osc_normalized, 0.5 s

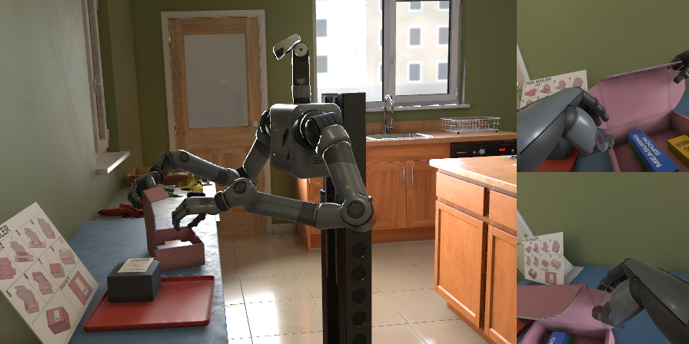R 607 -132 981, 6 76 -65, 100 -8 0, 22, tips 16 27 124, 25 66 125, 6 65 124, -14 64 121. L 502 115 948, 41 -47 -78, -90 -10 -41, 25, tips 17 -26 123, 25 -66 124, 6 -69 124, -15 -69 121. Base. Camera 720 1641 1351, -29 -94 -16, -95 30 -4

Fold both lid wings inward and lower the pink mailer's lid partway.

[0.000, 0.000, 0.000, 0.000, 0.000, 0.000, 0.29, 0.000, 0.006, 0.000, 0.000, 0.000, 0.000, 0.000, 0.000, 0.000, -0.004, 0.025, 0.000, 0.319, 0.434, 0.172, -0.326, 0.439, 0.136, 0.45, 0.002, 0.000, -0.002, -0.001, -0.005, -0.001, 0.000, -0.004, -0.001, 0.000, 0.000, 0.000, 0.000, 0.000, 0.000]
